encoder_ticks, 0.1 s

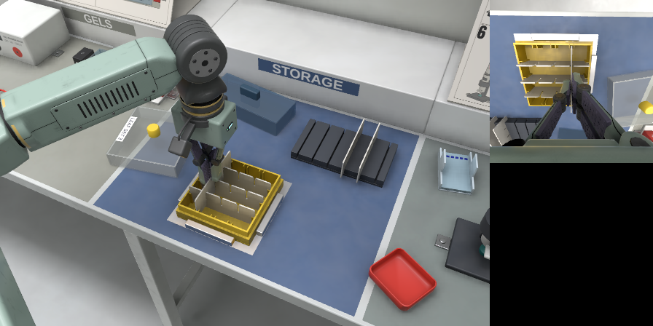R joints -54 98 80 107 80 97 141, 701 3 70, 0 0 -100, 26 97 0, 1. Torso joints 593. Base. Camera 204 -180 676, 64 16 -75, 20 -98 -4
1428,3162,2963,3262,2953,3151,3657,1,593,0,0,2048

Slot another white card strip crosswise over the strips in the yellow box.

1428,3159,2967,3264,2958,3147,3656,0,593,0,0,2048
